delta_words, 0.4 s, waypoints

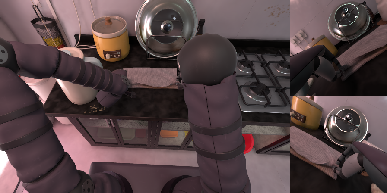R 180 636 559, -23 91 33, -4 -35 94, 0, tips 17 33 140, 15 47 141, 7 38 67, -9 36 58, -23 35 52. L -107 636 555, 5 88 46, -10 47 -88, 0, tips 15 -34 140, 15 -49 142, 7 -37 67, -9 -36 58, -23 -35 52. Camera 1467, 0 81 59, 100 0 0

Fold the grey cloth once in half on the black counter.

R right 0 open 12t498489500i500515500m500497509r500496512l501497509 L right 0 tipaway 0 open 12t500513500i500487499m500502510r500504511l501503509
